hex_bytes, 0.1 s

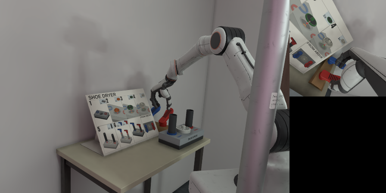R 127 315 1368, 25 93 27, -75 1 66, 63, tips 22 24 177, 33 109 178, 8 109 178, -14 57 94, -30 56 84. Camera 481, 1 19 98, 100 -6 0

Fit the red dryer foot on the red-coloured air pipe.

80480C81880080080088B800800800800800800800800800800800800800800800
